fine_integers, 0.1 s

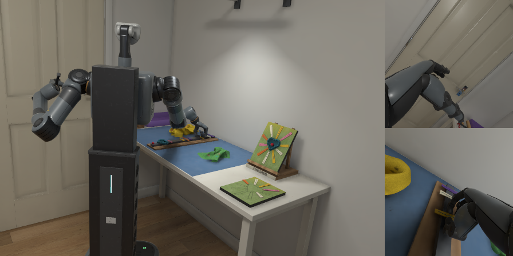R 682 -407 25, 1 -2 -100, 40 -92 2, 2, tips 17 32 107, 25 58 109, 6 44 75, -13 40 67. L 364 422 381, 91 -40 -12, -41 -90 -11, 96, tips 17 13 122, 29 -106 123, 6 -107 125, -18 -107 121. Camera -1472 -352 683, 96 0 -27, 3 -100 8
68195,-40748,2464,30569,6385,92,230,1716,3185,10697,2492,5770,10881,560,4359,7484,-1312,4035,6661,36441,42211,38075,21318,-5696,19394,9600,1685,1262,12197,2906,-10595,12350,560,-10687,12460,-1799,-10704,12098

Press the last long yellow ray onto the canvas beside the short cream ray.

68124,-40747,2238,30585,6386,35,0,1716,3485,10797,2492,5870,10881,560,4360,7495,-1330,4054,6583,36477,42164,38084,21316,-5711,19383,9600,1683,1261,12197,2905,-10594,12350,560,-10686,12460,-1800,-10705,12098
